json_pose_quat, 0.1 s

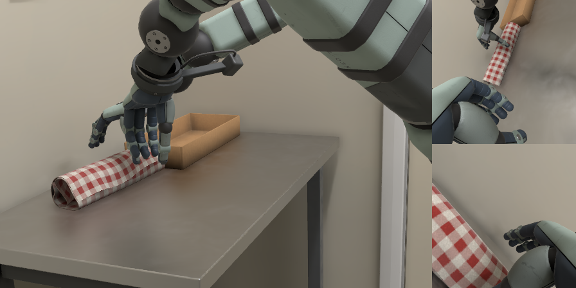R 717 -125 75, 23 -4 -97, 97 -8 23, 81, tips 13 -10 103, 18 90 104, 4 90 105, -11 90 102. L 489 112 150, 0 -1 -100, -79 61 -1, 26, tips 12 -19 104, 18 -58 105, 4 -58 105, -11 -59 102. Base. Camera 59 849 372, 41 -88 -24, -91 -41 -4
{"right": {"position": [0.717, -0.125, 0.075], "rotation": [0.093, 0.731, 0.672, 0.071], "gripper": 0.081, "thumb": [0.013, -0.010, 0.103], "index": [0.018, 0.090, 0.104], "middle": [0.004, 0.090, 0.105], "ring": [-0.011, 0.090, 0.102]}, "left": {"position": [0.489, 0.112, 0.150], "rotation": [0.001, 0.439, -0.898, 0.007], "gripper": 0.026, "thumb": [0.012, -0.019, 0.104], "index": [0.018, -0.058, 0.105], "middle": [0.004, -0.058, 0.105], "ring": [-0.011, -0.059, 0.102]}, "base": [0.000, 0.000, 0.000]}

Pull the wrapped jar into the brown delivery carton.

{"right": {"position": [0.726, -0.124, 0.048], "thumb": [0.013, -0.011, 0.104]}, "left": {"position": [0.490, 0.112, 0.149], "thumb": [0.013, -0.019, 0.104], "index": [0.018, -0.059, 0.105], "ring": [-0.011, -0.059, 0.103]}}
